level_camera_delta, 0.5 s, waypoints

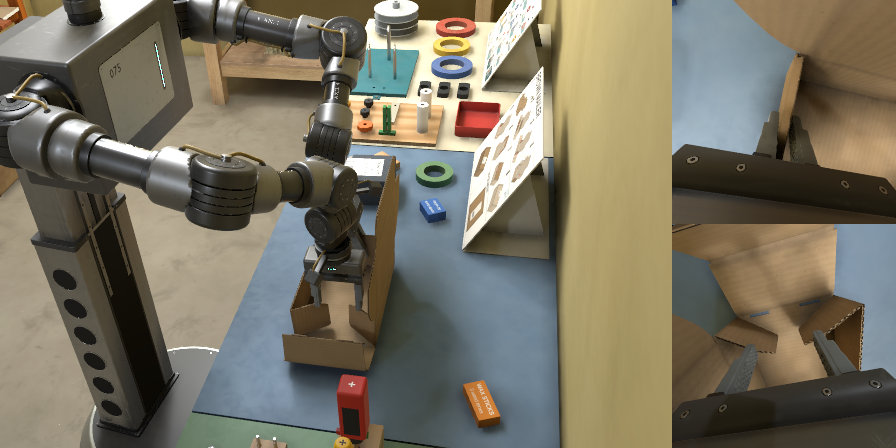R -51 1016 1082, 1 100 1, -98 1 20, 71. L 4 1059 1293, 37 93 -7, -21 0 -98, 15. Base. Camera 1103, -3 61 79, 100 6 0

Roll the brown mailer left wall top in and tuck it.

R499507499500499502501 L502524504500500501492 B500500500
